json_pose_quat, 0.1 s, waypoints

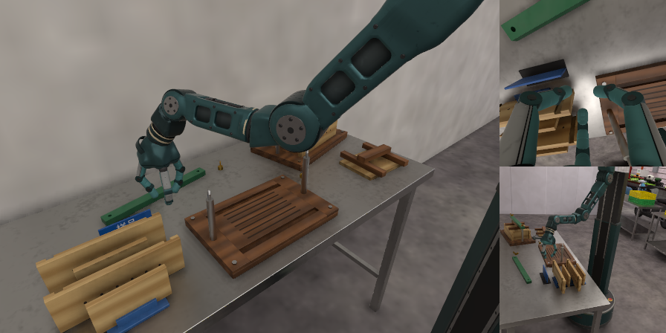R 618 -77 121, 0 0 -100, -98 -20 0, 40, tips 0 -29 153, 24 14 152, -25 14 152. Base. Camera 217 471 573, 27 -82 -51, -95 -30 -2
{"arm": {"position": [0.618, -0.077, 0.121], "rotation": [0.000, -0.775, 0.632, 0.000], "gripper": 0.040, "thumb": [0.000, -0.029, 0.153], "index": [0.024, 0.014, 0.152], "middle": [-0.025, 0.014, 0.152]}, "base": [0.000, 0.000, 0.000]}

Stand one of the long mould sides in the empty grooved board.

{"arm": {"position": [0.616, -0.075, 0.121], "rotation": [-0.001, -0.777, 0.629, -0.002], "gripper": 0.041, "thumb": [0.000, -0.029, 0.152], "index": [0.025, 0.014, 0.152], "middle": [-0.025, 0.015, 0.152]}, "base": [0.059, 0.005, 0.188]}
